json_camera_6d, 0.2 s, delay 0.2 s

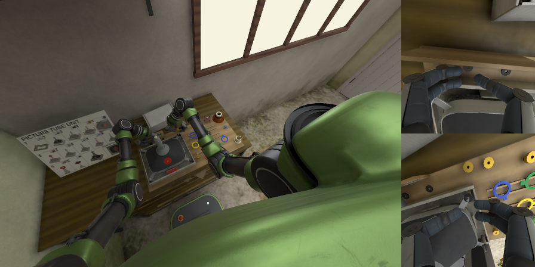R -149 -16 865, 0 52 85, 97 -21 13, 20, tips 0 -19 129, 12 18 131, -12 18 131. L -340 59 899, 0 52 85, 89 -39 23, 19, tips 0 18 130, 12 -18 131, -12 -17 130. Base. Camera 1640, 0 -52 -85
{"right": {"position": [-0.149, -0.016, 0.865], "rotation": [-0.248, -0.827, 0.505, 0.969, -0.212, 0.128], "gripper": 0.020, "thumb": [0.000, -0.019, 0.129], "index": [0.012, 0.018, 0.131], "middle": [-0.012, 0.018, 0.131]}, "left": {"position": [-0.340, 0.059, 0.899], "rotation": [-0.452, -0.760, 0.467, 0.892, -0.387, 0.234], "gripper": 0.019, "thumb": [0.000, 0.018, 0.130], "index": [0.012, -0.018, 0.131], "middle": [-0.012, -0.017, 0.130]}, "base": [0.000, 0.000, 0.000]}

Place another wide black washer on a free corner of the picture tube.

{"right": {"position": [-0.149, -0.016, 0.865], "rotation": [-0.248, -0.827, 0.505, 0.969, -0.212, 0.128], "gripper": 0.020, "thumb": [0.000, -0.019, 0.129], "index": [0.012, 0.017, 0.131], "middle": [-0.012, 0.018, 0.131]}, "left": {"position": [-0.343, 0.071, 0.921], "rotation": [-0.452, -0.760, 0.467, 0.892, -0.387, 0.233], "gripper": 0.019, "thumb": [0.000, 0.018, 0.130], "index": [0.012, -0.018, 0.131], "middle": [-0.012, -0.017, 0.131]}, "base": [0.000, 0.000, 0.000]}
